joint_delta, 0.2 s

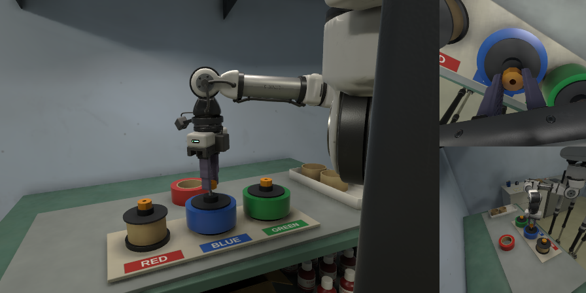R joints 59 92 -82 122 -85 95 -155, 647 13 929, 1 0 -100, 62 -78 0, 27. Torso joints 617. Base. Camera 87 255 1140, 88 -42 -21, -44 -90 -4

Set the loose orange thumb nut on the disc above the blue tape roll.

R500496493499493496499473 B500500500
